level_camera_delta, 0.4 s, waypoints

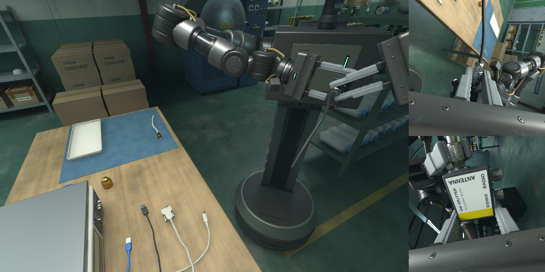R 322 172 437, 76 7 -65, -12 99 -4, 55. L 268 154 370, -74 55 39, -37 -82 44, 17. Camera 513, -2 57 82, 100 3 0

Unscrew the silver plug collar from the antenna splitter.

R500500501501500501490 L498497503446491437483
